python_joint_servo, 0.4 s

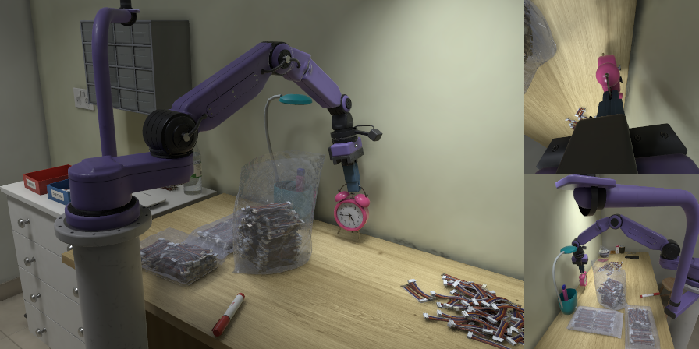R joints -27 -12 60 63 -17 54 -96, 558 343 154, 20 -14 -97, 59 81 0, 3. Camera 201 -826 564, 9 95 -30, 100 -10 0
arm.servo_j([-0.466, -0.203, 1.054, 1.105, -0.291, 0.934, -1.677])
arm.gripper.move(0.003)

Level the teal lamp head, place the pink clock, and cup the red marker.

arm.servo_j([-0.465, -0.204, 1.048, 1.105, -0.289, 0.940, -1.678])
arm.gripper.move(0.000)
